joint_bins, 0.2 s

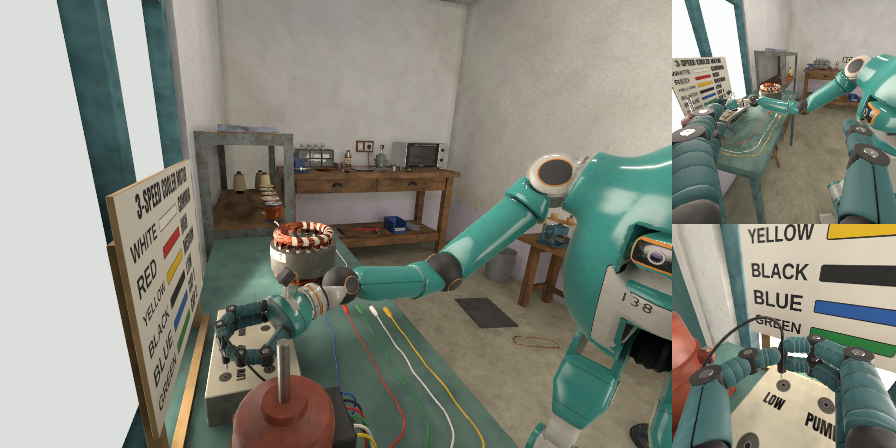R joints 51 31 10 68 48 -20 60, 783 -395 107, 99 6 -10, 6 -99 10, 3, tips 0 -12 129, 12 8 130, -12 8 131. L joints 56 40 7 99 -56 86 -137, 459 123 309, -15 -99 -7, -99 16 -3, 126, tips 0 75 145, 12 -74 147, -12 -74 147. Torso joints 423. Camera 885 -20 405, -61 -74 -29, -78 63 3

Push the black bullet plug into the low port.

129 130 125 123 135 132 125 0 128 128 128 128 128 128 128 128 128 128 128 128 128 128 128 128 255 128 128 128 128 128 128 128 128 128 128
